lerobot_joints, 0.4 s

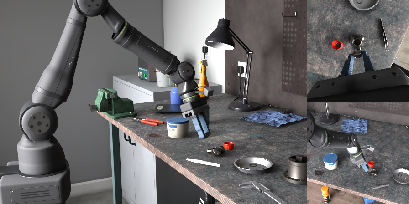R joints -6 31 95 -26 42 -112, 578 -11 930, 28 -27 -92, -70 -71 0, 29. Camera 153 -1451 1360, 17 96 -21, 98 -18 -3
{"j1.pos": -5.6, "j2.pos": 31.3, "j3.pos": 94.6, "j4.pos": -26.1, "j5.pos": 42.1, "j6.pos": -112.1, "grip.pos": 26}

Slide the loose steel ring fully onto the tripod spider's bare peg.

{"j1.pos": -5.8, "j2.pos": 31.4, "j3.pos": 95.7, "j4.pos": -27.8, "j5.pos": 40.7, "j6.pos": -111.0, "grip.pos": 0}
